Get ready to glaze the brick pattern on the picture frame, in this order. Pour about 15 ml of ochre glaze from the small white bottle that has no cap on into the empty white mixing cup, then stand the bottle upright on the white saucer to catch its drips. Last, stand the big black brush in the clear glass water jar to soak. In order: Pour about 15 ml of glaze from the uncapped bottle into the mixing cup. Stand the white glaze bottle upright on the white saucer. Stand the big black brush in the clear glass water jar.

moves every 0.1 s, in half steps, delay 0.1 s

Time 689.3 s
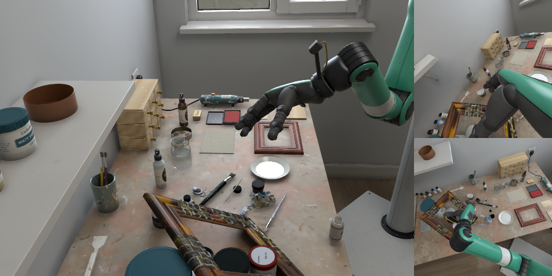C532 R524623455435554446458534584119t521486652i530630654m506630655

hold
R504504502502496500500t500506501i500494501m500494500
R510508504504488502500t500511501i500489501m500488500
R516516506506480504500t500511501i500488500m500488500
R524522510508474504500t500512500i500489500m500488500
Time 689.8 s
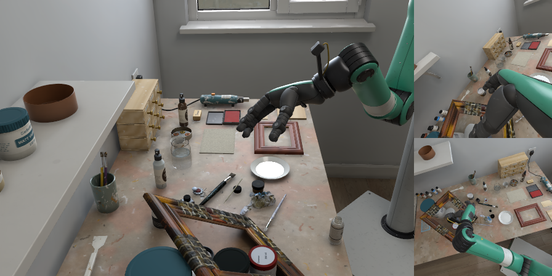C532 R526624455438554443453532582106t522495653i530620655m506622655

R528526510510468504500t500512500i500489500m500488500
R528526510510466504500t500512500i500488500m500488500
R528526510510466506500t500504500i500498500m500499500
R530526509512466506500t500515500i500491500m500496500
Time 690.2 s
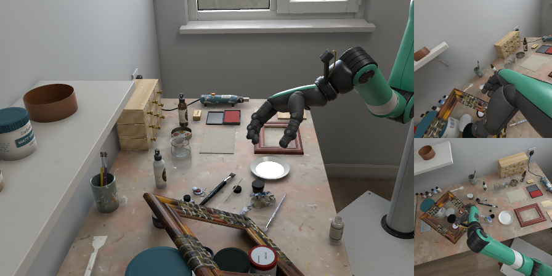C532 R532630457451557434433524570077t521509653i530606655m506607655

R530528509512468504500t500503500i500497500m500496500
R528528510510468504500t500508500i500493500
R528528510510466506500t501519498i500486499m500490499
R528526510510466506500t500497500i500501500m500499500
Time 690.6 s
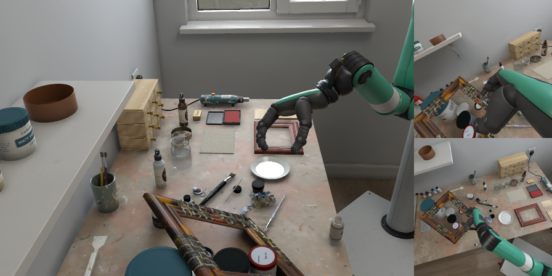C532 R539636458467562429416515553065t522517653i530600655m506604655

R528526510510466504500
R528526508510466504500i500509500
R528526508510468506500
R528526508512468506500
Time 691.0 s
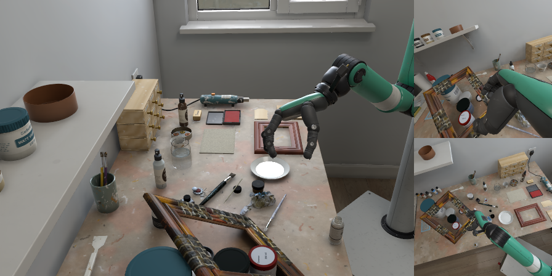C532 R547643460483567428405508530069t521513653i530602655m506603655

R528526508512466504500
R528526508510466504500
R528526506510466504500
R528526506512466504500
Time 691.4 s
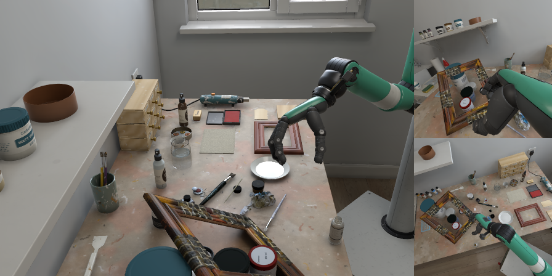C532 R554649462501574432400503502070t521513653i530603654m506603655

R530528505512466504500
R530528505512466504500
R528526506510466504500
R528526506510466504500
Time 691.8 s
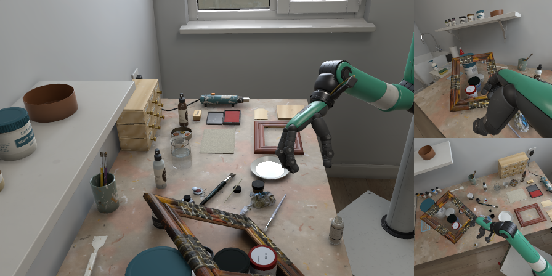C532 R562656464515579441403500476070t521513653i530603654m506603655

R530532503512466504500
R532540499512468504500
R532556491510474504500
R530574481506482502500
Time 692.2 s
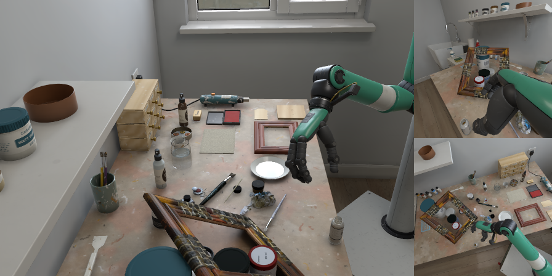C532 R568663464524584451410499456070t521513653i530603654m506603655

R522572478502490500500
R514554482
R506532490
R502512496
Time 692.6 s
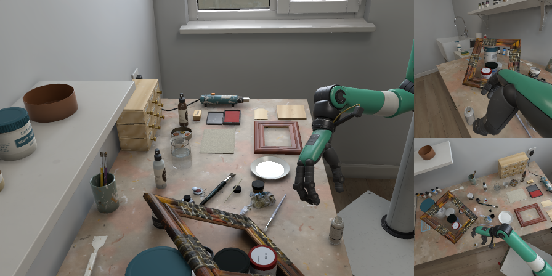C532 R573677460527585455414500450070t521513653i530603654m506603655

hold
hold
R504518492t500506500i500496500m500497500
R510538482t500507500i500495500m500495500
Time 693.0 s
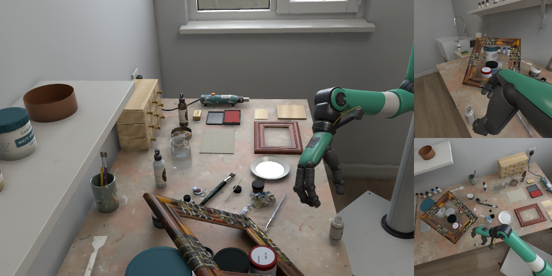C532 R573679460526585455413500450070t521513653i530603654m506603655

R514552474i500495500m500495500
R513560470t500501500i500499500m500499500
R514560472t500508499i500495499m500498499
R516552474t500501500i500498500m500498500
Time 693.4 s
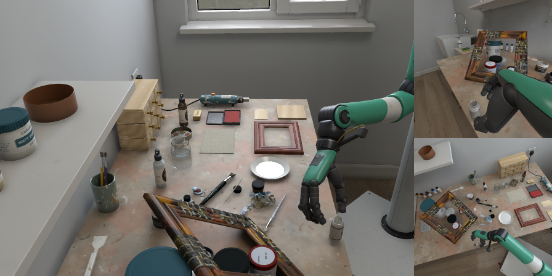C532 R576691454527585455414500450059t521519653i530598654m506598655

R514544478t500505500i500496500m500497500
R510534482t500498500i500500501
R506518490
Ri500501500
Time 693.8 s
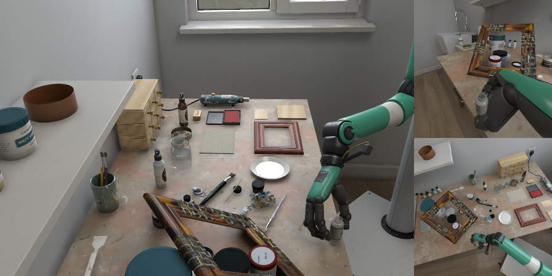C532 R578700449527585455414500450053t522522653i530595655m506596654

R500500500
hold
Rt500502500i500497500m500497500
Rt500505500i500495500m500495500
hold
Rt500504500i500495500m500495500
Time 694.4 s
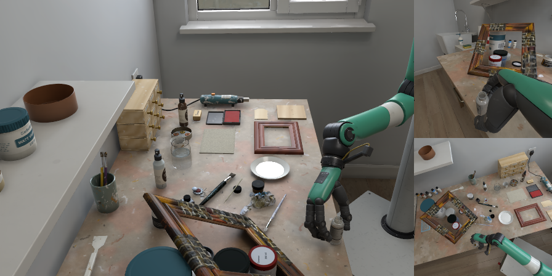C532 R578700449526585455413500450050t521522653i530593655m506593654

Rt500503500i500495500m500495500
Rt500503500i500495500m500495500
Rt500504500i500495500m500495500
Rt500504500i500495500m500495500
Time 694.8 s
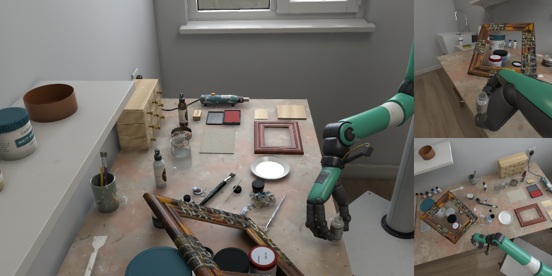C532 R578700449526585455413500450039t522527653i530587654m506587654

Rt500504500i500495500m500495500
Rt500504500i500495500m500495500
Rt500504500i500495500m500495500
Rt500499500i500501500m500495500
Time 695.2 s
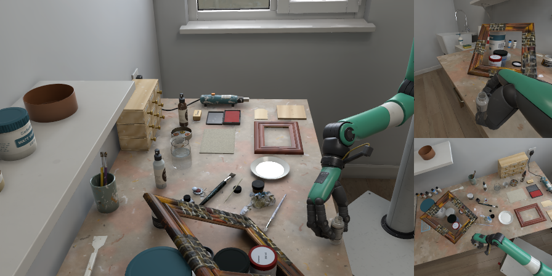C532 R578700449526585455413500450030t522531653i530581655m506580654

Rt500502500i500498500m500500499
Rt500508498i500496498m500500499
Rt500511498i500493498m500499499
Rt500508499i500496499m500499500
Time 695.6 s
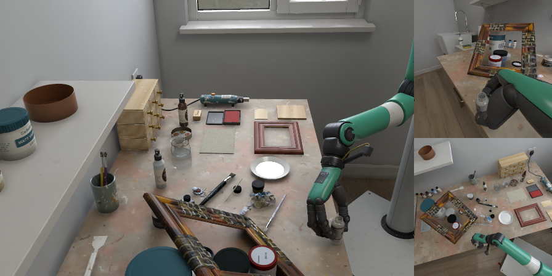C532 R578700449526585455413500450028t522531653i530580655m506579654

R500496500t500508499i500495499m500498500
R500476500502502502500
R496454502t501509498i500492498m500496499
R488436514504504500500
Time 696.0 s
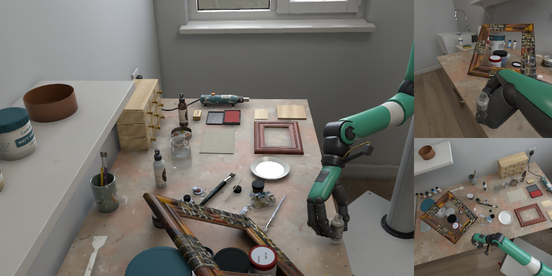C532 R578696449525586455413500451027t521532653i530580655m506579655

R477426530506504502500t501511497i500492498
R459436549506506502500t501512497i500491498m500496498
R445454565506506502500t501513497
R439466575506506502500i499491498
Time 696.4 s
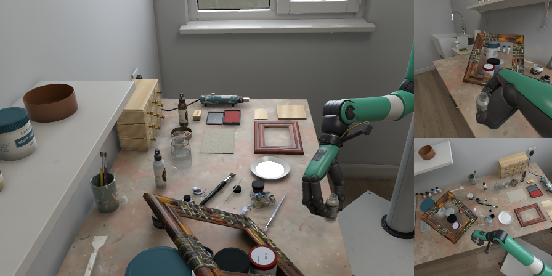C532 R571683458522588457411500454026t521532653i530580655m506578654

R435472579506506502500
R433476579506506502500
R433478581508506502500
R435482581508506502500
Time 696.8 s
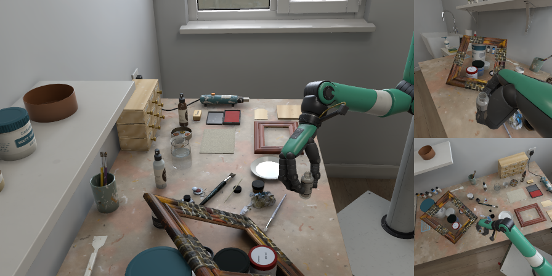C532 R559677473519589459409500458026t521533653i530580655m506578654

R433484581508506502500
R433486581508506502500
R433488581508506502500
R433490581508506504500
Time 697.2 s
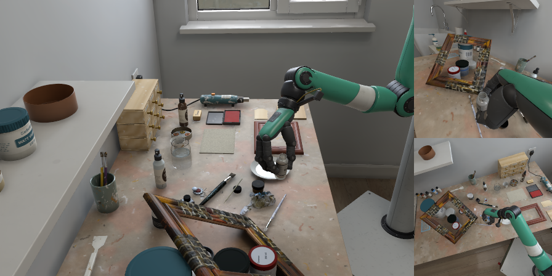C532 R544674491516591463407501462026t521533653i530580655m506578654

R433492581508506504500
R433494581506508502500
R433496579506508502500
R435498579508506504500
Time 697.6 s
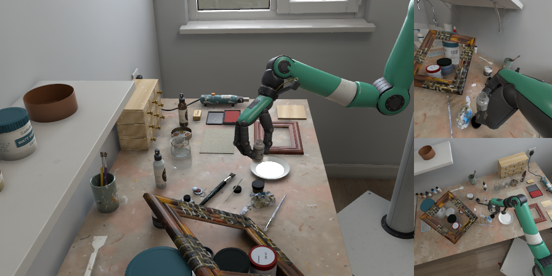C532 R529672509513593466406501467026t521533653i530580655m506578654

R435498579508506504500
R433500581508506502500
R433502581508508502500
R433502579508508504500
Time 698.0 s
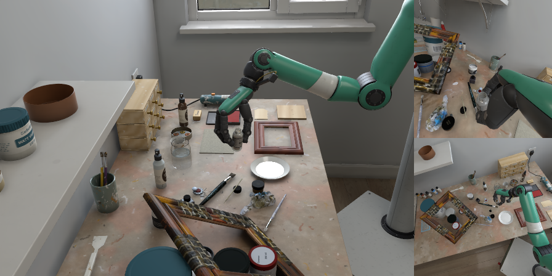C532 R514672527510595470404501471026t521533653i530580655m506578654

R435504579508506504500
R435508579508506504500
R435510579506508504500
R435512579506508504500
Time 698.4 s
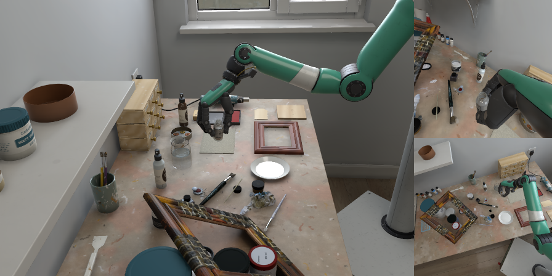C532 R498674547507597475403501476026t521533653i530580655m506578654

R433514579508506504500
R435518579508506504500
R435520579508508504500
R435520577508506504500
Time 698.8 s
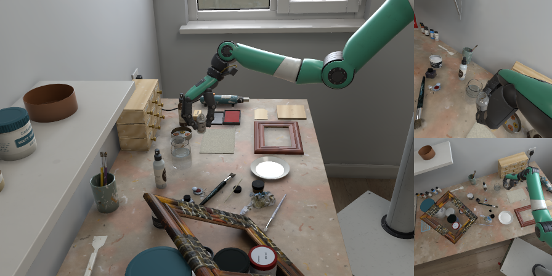C532 R485677563505598478402500480026t521533653i530580655m506578654

R437520573510504504500
R443520561514494506500
R451518543520482506500
R468510519524476504500
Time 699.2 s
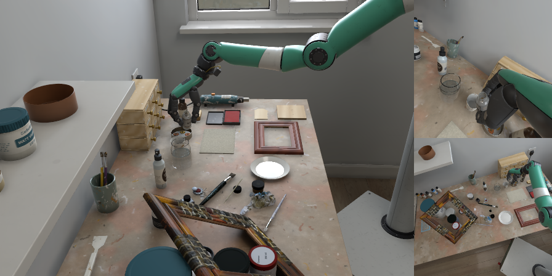C532 R471682579503599485402500481026t521533653i530580655m506578654

R484504496524472504500
R490504488522470504500
R490502488522470504500
R488506488524474506500
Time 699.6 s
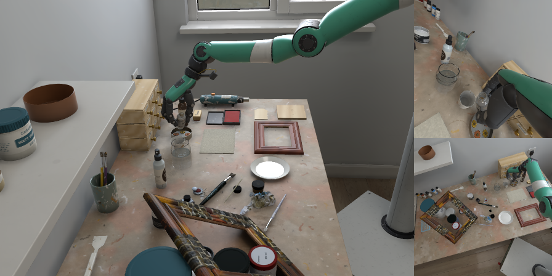C532 R466683581502600503408502461026t521533653i530580655m506578654

R482510490526478508500
R480514492528482512500
R480514492528484514500
R484514496522488512500
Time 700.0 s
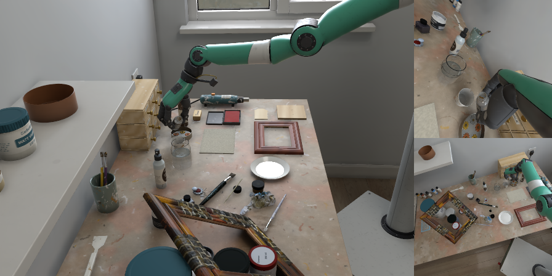C532 R462686580492597525417507445026t522533653i530580655m506578654

R488508496514492510500
R494504498
R498500500502500502500
hold
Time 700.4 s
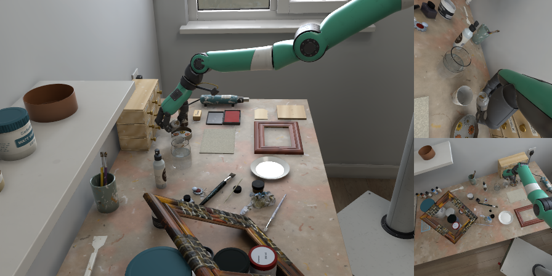C532 R459688580485593533419508442026t522533653i530580655m506578654

hold
hold
hold
R498498498510494498500
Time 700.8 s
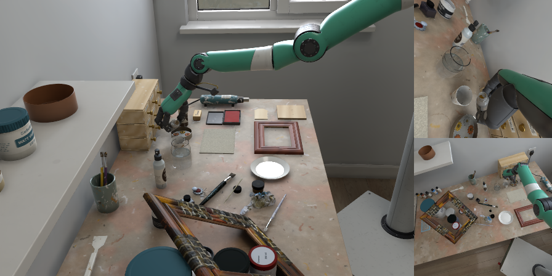C532 R459687580485593533419508442026t522533653i530580655m506578654

R494496496520490496500
R492494494526488496500
R494494494530486493500
R496494494532486493500
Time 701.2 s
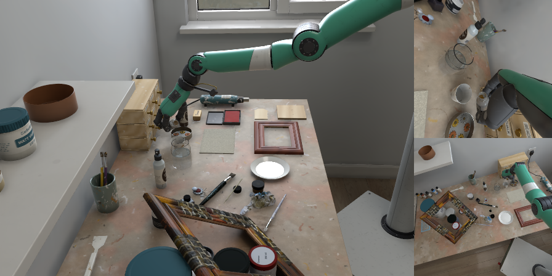C532 R458686580485588546424519438026t522533653i530580655m506578654

R496494494534488493500
R498494494534490495500
R498492494534492499500
R498492494534494501500
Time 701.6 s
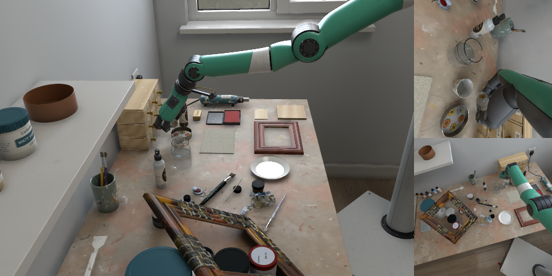C532 R457685580484576563430536438026t522533653i530580655m506578654

R500492494534496503500
R500490494534498507500
R500492496532498511500
R500492496528500514500
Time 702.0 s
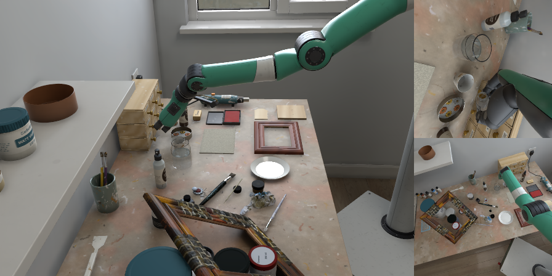C532 R457682579479557580431549447026t522533653i530580655m506578654

R502494496524500514500
R502496496516500508500
hold
hold
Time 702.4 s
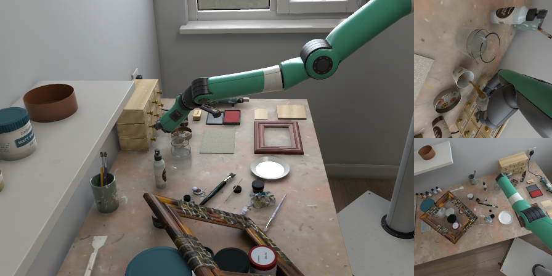C532 R457680579475540588427552456026t522533653i530580655m506578654

hold
hold
hold
hold
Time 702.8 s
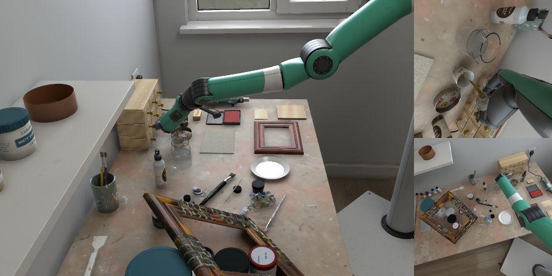C532 R457680579475540588427552456026t522533653i530580655m506578654

hold
hold
hold
hold
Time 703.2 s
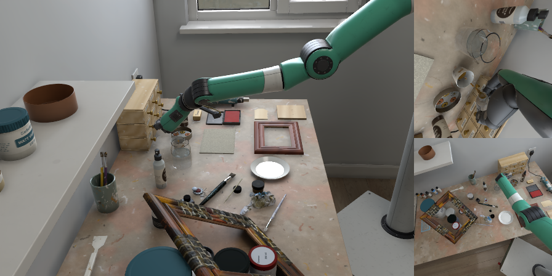C532 R457680579475540588427552456026t522533653i530580655m506578654

hold
R500500500496500498500
R498502502486500492500
R498506504476500486500
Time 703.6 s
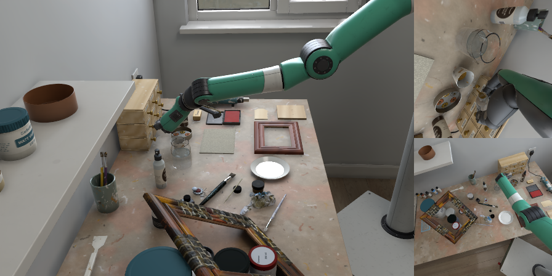C532 R457681579476542587427552455026t522533653i530580655m506578654

R498508506470500487500
R500506506466502489500
R500506506464504493500
R500506506464506497500
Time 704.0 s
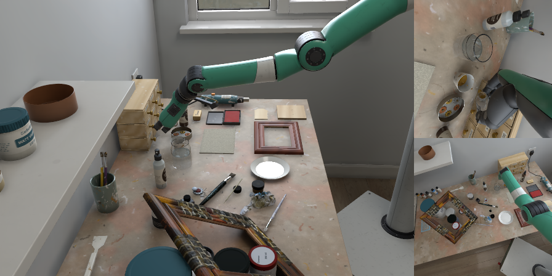C532 R457683579480561577431548445026t522533653i530580655m506578654

R502506506464508499500
R504506506464508501500
R504504506466512505500
R504504506466514507500
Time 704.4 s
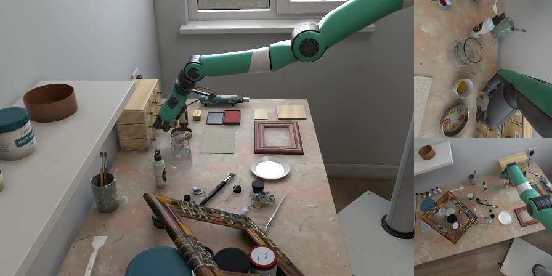C532 R457685580485579559429533438026t522533653i530580655m506578654

R506506506466514509500
R506504508468514507500
R512500506470516501500
R516492506470518497500
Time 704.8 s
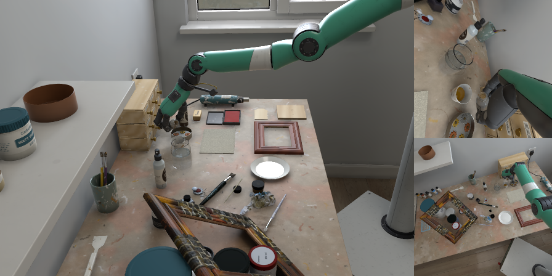C532 R459687580487592536420512441026t522533653i530580655m506578654

R522488506470518491500
R522486508472518486500
R520486508474522488500
R518490508476526492500
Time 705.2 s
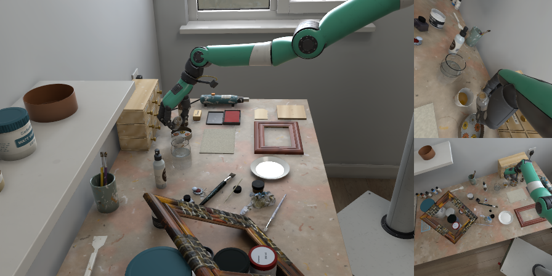C532 R463685580496598519414506450026t522533653i530580655m506578654

R514494508480528496500
R512496508482528498500
R510496510482530500500
R512498508482532500500
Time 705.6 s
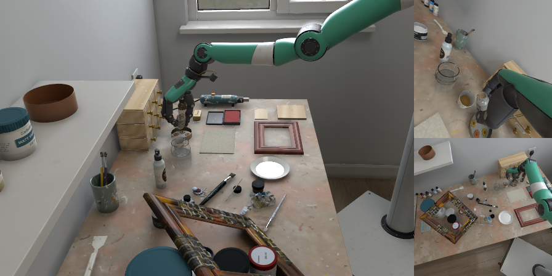C532 R467683581502600502405502468026t522533653i530580655m506578654

R514498504482530500500
R524498500482528500500
R548500483482526500500
R569502465482524502500
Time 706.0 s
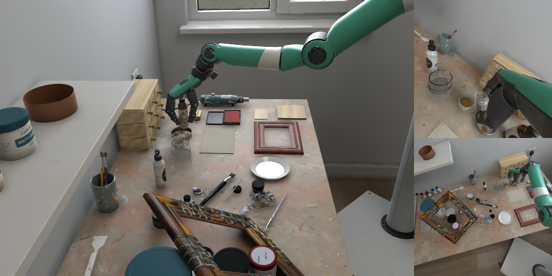C532 R472683581500599486400499494026t522533653i530580655m506578654

R581502451484518502500
R585502447488510500500
R587504445488508500500
R587504445488508500500
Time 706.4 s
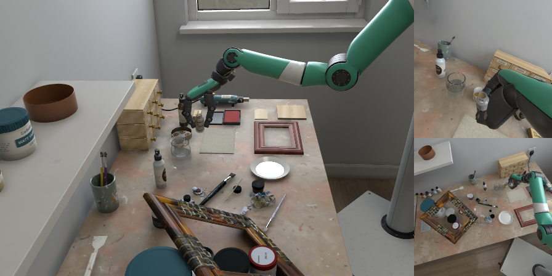C532 R487683572496597476400497505026t522533653i530580655m506578654

R587504443488508498500
R587504443488508498500
R587504443488508500500
R587504445488508500500
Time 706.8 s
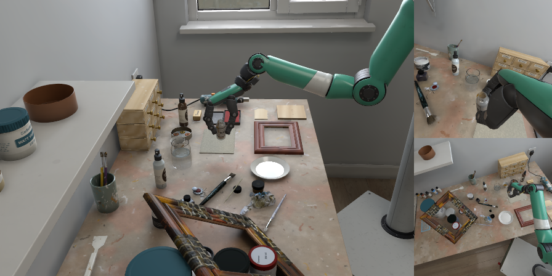C532 R509683558493594467401498514026t522533653i530580655m506578654

R587504445488506500500
R587504445488506500500
R585504443488508500500
R585508445488508500500
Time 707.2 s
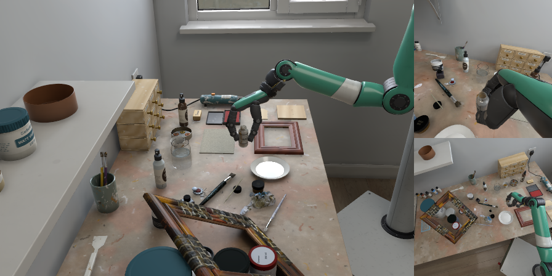C532 R526683547490591461402498520026t522533653i530580655m506578654

R579520449488506500500
R567534457490506500500
R540552473494504500500
R516564490
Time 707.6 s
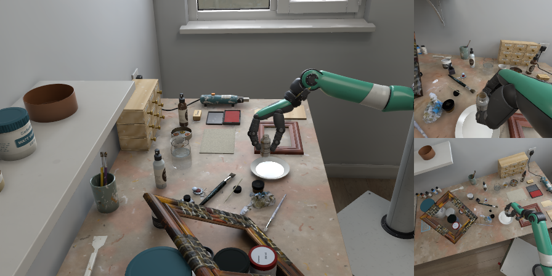C532 R543688535487588454404499526026t522533653i530580655m506578654

R502554500498500498500
R502534502
R500514500
hold
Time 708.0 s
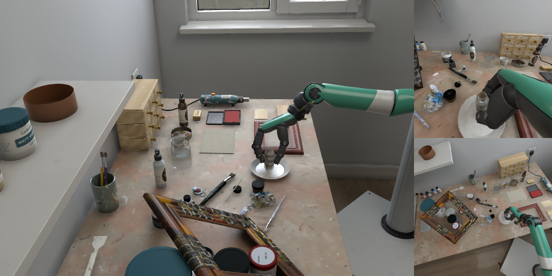C532 R545699534487587453404500527026t522533653i530580655m506578654

hold
hold
hold
Rt500508498i500494498m500497499
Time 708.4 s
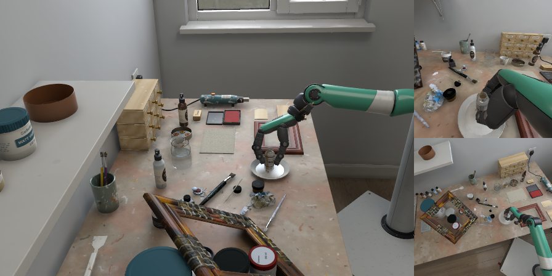C532 R545699534487587453404500527026t522533653i530580655m506578654

Rt500502500i500499500m500499500
Rt500499500i500501500m500501500
Rt500499500i500502500m500502500
Rt500498500i500502500m500502500
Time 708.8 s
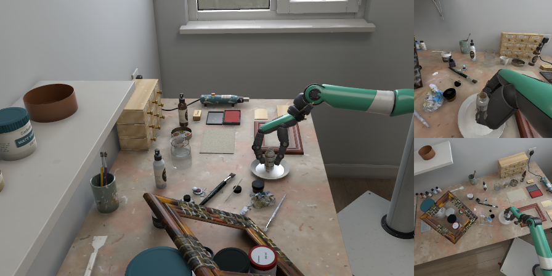C532 R545699534487587453404500527028t521531653i530580655m505579654

Rt500498500i500502500m500503500
Rt500494500i500508500m500508500
Rt500492500i500510500m500511500
Rt500495500
